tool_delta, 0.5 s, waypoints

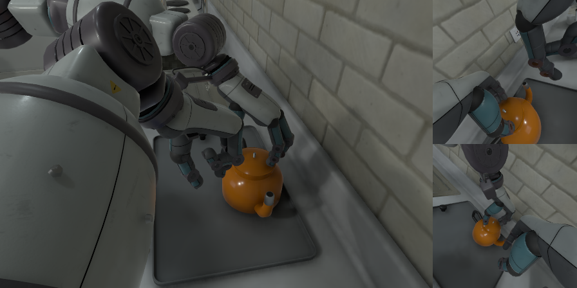R -16 326 338, 0 100 0, 89 0 46, 11, tips 21 36 153, 23 80 154, 9 55 93. L 75 386 463, 3 100 -1, -94 3 35, 58, tips 21 -19 153, 30 -97 155, 6 -97 155. Camera 520, -1 62 79, 100 1 0

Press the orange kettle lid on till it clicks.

R500500500500500500501t500500500i500499500m500500499 L499501506500500500501t500500500i500500500m500500500
